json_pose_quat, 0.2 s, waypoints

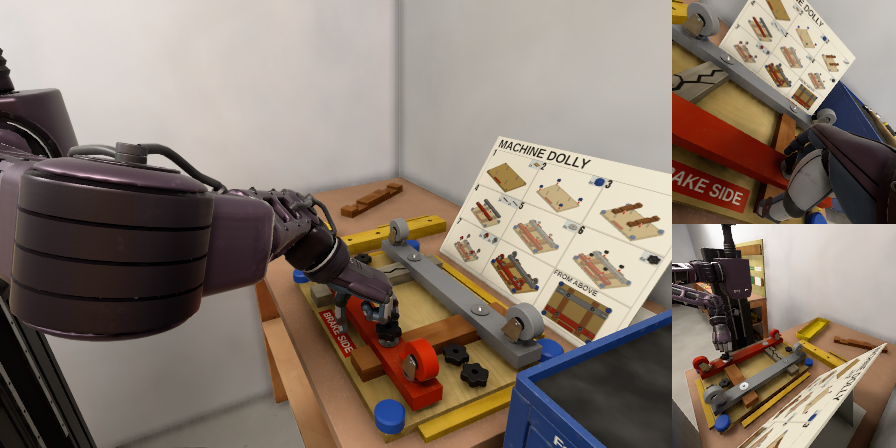R 468 -232 75, 0 0 -100, 97 -24 0, 41, tips 13 4 105, 12 78 105, 5 37 62, -8 34 55, -18 33 50. Base. Camera 286 -645 435, 30 86 -41, 93 -36 -7
{"arm": {"position": [0.468, -0.232, 0.075], "rotation": [0.000, -0.787, -0.616, 0.001], "gripper": 0.041, "thumb": [0.013, 0.004, 0.105], "index": [0.012, 0.078, 0.105], "middle": [0.005, 0.037, 0.062], "ring": [-0.008, 0.034, 0.055], "little": [-0.018, 0.033, 0.050]}, "base": [0.000, 0.000, 0.000]}

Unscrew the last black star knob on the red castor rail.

{"arm": {"position": [0.433, -0.241, 0.075], "gripper": 0.040, "thumb": [0.013, 0.003, 0.105], "index": [0.012, 0.075, 0.106]}}
